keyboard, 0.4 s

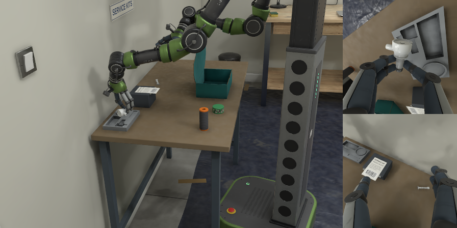R -73 550 1952, -74 67 -3, -22 -21 95, 126, tips 0 -75 146, 12 74 147, -12 74 147. L -236 710 1585, 28 96 -4, -70 24 68, 11, tips 0 14 145, 12 -14 147, -12 -14 147. Base. Camera 1596, -2 43 90, 100 4 0

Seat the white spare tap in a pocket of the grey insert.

L> a14 r2 i5 q16 l1 x11
